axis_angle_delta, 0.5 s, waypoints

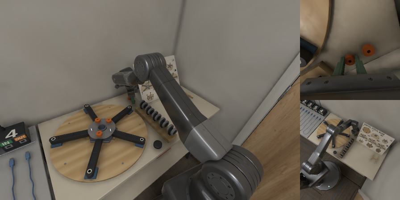R 767 28 9, -5 -17 -98, 97 -26 0, 27. Base. Camera 14 311 641, 69 -39 -61, -43 -90 9

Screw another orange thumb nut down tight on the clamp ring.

position: -1.7 2.7 5.4; rotation: 0.00 0.01 1.00 19.6; gripper: 1.5
base: 0.0 0.0 0.0
